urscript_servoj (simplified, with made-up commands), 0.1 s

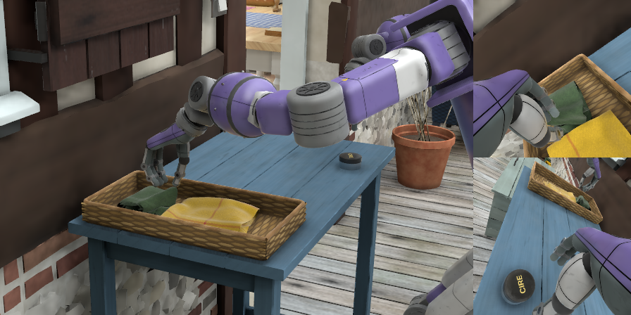R joints 81 82 -72 133 87 -45 -24, 354 -191 874, 0 0 -100, 37 93 0, 76, tips 15 1 124, 21 92 125, 4 92 125, -13 93 122. L joints 88 66 -68 99 55 -55 39, 572 324 874, 0 0 -100, -100 1 0, 16, tips 15 -32 124, 21 -62 125, 4 -63 125, -12 -63 122. Torso joints 404. Base. Camera -189 1675 1450, 39 -86 -32, -91 -41 1
right: servoj([1.4194, 1.4286, -1.2645, 2.3187, 1.5236, -0.7798, -0.4120])
right: rq_move(53)
right: set_thumb([0.015, 0.001, 0.124])
right: set_index([0.021, 0.092, 0.125])
right: set_middle([0.004, 0.092, 0.125])
right: set_ring([-0.013, 0.093, 0.122])
left: servoj([1.5285, 1.1478, -1.1886, 1.7290, 0.9560, -0.9545, 0.6802])
left: rq_move(213)
left: set_thumb([0.015, -0.032, 0.124])
left: set_index([0.021, -0.062, 0.125])
left: set_middle([0.004, -0.063, 0.125])
left: set_ring([-0.012, -0.063, 0.122])
set_torso([0.404])
set_base([0.000, 0.000, 0.0000])

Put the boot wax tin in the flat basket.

right: servoj([1.3653, 1.4375, -1.3017, 2.3509, 1.4288, -0.7203, -0.3713])
right: set_ring([-0.013, 0.092, 0.122])
left: servoj([1.6003, 1.2213, -1.2036, 1.7208, 1.0734, -0.9572, 0.5824])
left: rq_move(214)
left: set_index([0.021, -0.063, 0.126])
